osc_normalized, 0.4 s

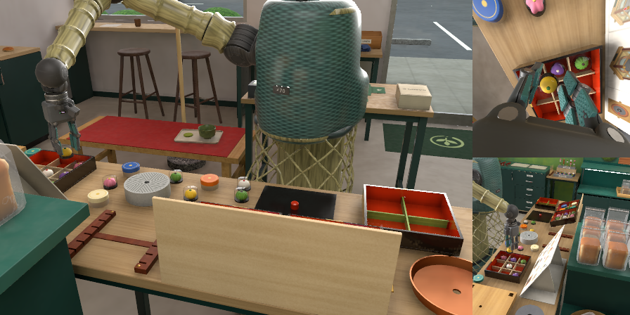R 707 -508 964, 0 0 -100, 94 -33 0, 41. Base. Camera 1460 552 1460, -78 -46 -42, -50 87 -1

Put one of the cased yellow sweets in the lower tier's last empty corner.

[-0.085, -0.298, -0.032, 0.006, 0.009, -0.109, 0.33, 0.000, 0.000, 0.000]
